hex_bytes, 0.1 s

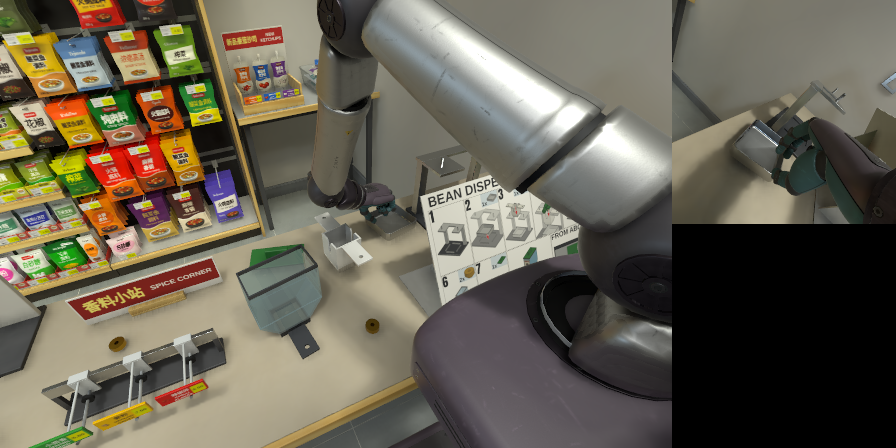R 81 514 659, 23 96 18, 75 -29 60, 20, tips 15 29 124, 24 64 125, 6 64 125, -10 40 66, -22 39 60. Base. Camera 1419, -4 63 77, 100 6 0

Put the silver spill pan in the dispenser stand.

8027F186E800800800CA0800800800800800800800800800800800800800800800800800800
